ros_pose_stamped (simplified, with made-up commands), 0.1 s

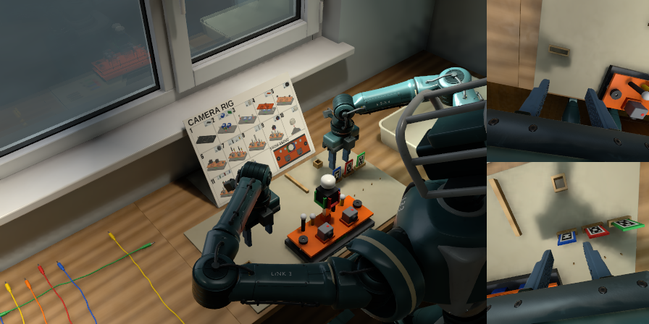R 519 -173 101, 0 0 -100, 0 -100 0, 48. L 402 242 160, 0 0 -100, 1 -100 0, 58. Base. Camera -318 773 1188, 62 -43 -65, -61 -79 -5
right_pose: {position: {x: 0.5189, y: -0.1731, z: 0.1010}, orientation: {x: 1.000, y: -0.002, z: 0.000, w: 0.000}}
right_gripper: {position: 0.0476}
left_pose: {position: {x: 0.4017, y: 0.2421, z: 0.1605}, orientation: {x: 1.000, y: 0.003, z: 0.001, w: 0.000}}
left_gripper: {position: 0.0576}
base: {forward: 0.0000, left: 0.0000, turn_left: 0.000}

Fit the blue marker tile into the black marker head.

right_pose: {position: {x: 0.5184, y: -0.1723, z: 0.0952}, orientation: {x: 1.000, y: -0.002, z: 0.002, w: 0.000}}
left_pose: {position: {x: 0.4015, y: 0.2423, z: 0.1605}, orientation: {x: 1.000, y: 0.003, z: 0.001, w: 0.000}}
base: {forward: 0.0001, left: 0.0001, turn_left: 0.000}
